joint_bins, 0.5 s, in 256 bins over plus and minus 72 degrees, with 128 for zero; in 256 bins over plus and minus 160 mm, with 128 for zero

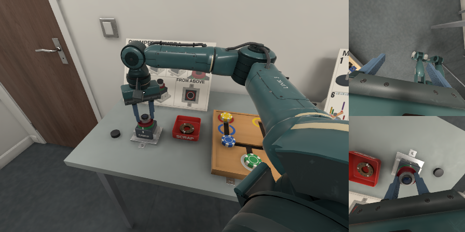R joints 97 45 -92 94 95 -93 -116, 495 -226 943, 0 0 -100, 28 96 0, 39. L joints -7 117 23 111 120 -94 29, 355 374 1073, 0 0 -100, 0 -100 0, 110. Torso joints 334. Base. Head -37 38. Camera 98 -52 1275, 62 -48 -62, -61 -79 0

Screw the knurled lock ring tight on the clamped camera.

128 128 127 128 128 128 208 62 128 128 128 128 128 128 128 255 128 128 128 128 128 128
